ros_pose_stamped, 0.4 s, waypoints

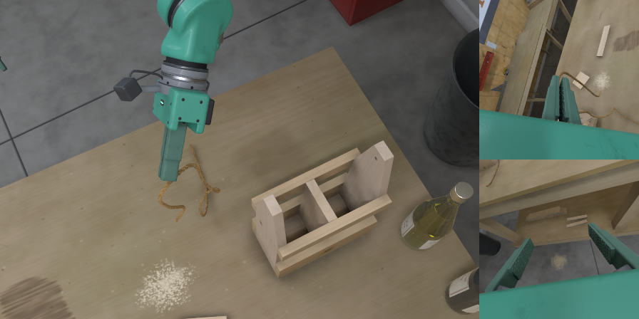R 308 -233 64, 53 62 -58, 73 -68 -6, 104. L 598 413 483, 82 0 -57, -49 -51 -71, 4. Camera 820 600 1188, -37 -12 -92, -25 97 -3
right_pose: {position: {x: 0.3085, y: -0.2329, z: 0.0643}, orientation: {x: -0.821, y: -0.344, z: -0.407, w: 0.205}}
right_gripper: {position: 0.1040}
left_pose: {position: {x: 0.5982, y: 0.4131, z: 0.4833}, orientation: {x: -0.768, y: 0.441, z: -0.404, w: 0.230}}
left_gripper: {position: 0.0035}

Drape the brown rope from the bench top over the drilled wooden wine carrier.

right_pose: {position: {x: 0.3088, y: -0.2328, z: 0.0644}, orientation: {x: -0.821, y: -0.343, z: -0.407, w: 0.205}}
left_pose: {position: {x: 0.6358, y: 0.4561, z: 0.5722}, orientation: {x: -0.778, y: 0.414, z: -0.406, w: 0.242}}
left_gripper: {position: 0.0000}
